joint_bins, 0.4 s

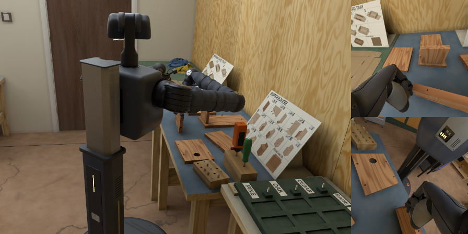R joints 76 25 -76 101 111 -102 -88, 391 -64 110, 9 -5 -99, -97 20 -10, 0, tips 21 44 80, 17 47 124, 6 44 74, -10 40 66, -23 38 59. L joints 57 32 -50 100 61 -80 47, 556 68 108, -25 -31 -92, -95 25 17, 0, tips 21 -44 80, 17 -48 125, 6 -44 75, -10 -40 66, -22 -39 60. Torso joints 634. Base. Camera -880 -794 723, 79 48 -39, 54 -84 6

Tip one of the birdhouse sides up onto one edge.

125 128 126 128 123 130 126 0 128 128 128 128 128 128 128 128 128 128 128 128 128 128 128 126 130 124 128 126 136 129 0 128 128 128 128 128 128 128 128 128 128 128 128 128 128 128 128 128 128 128
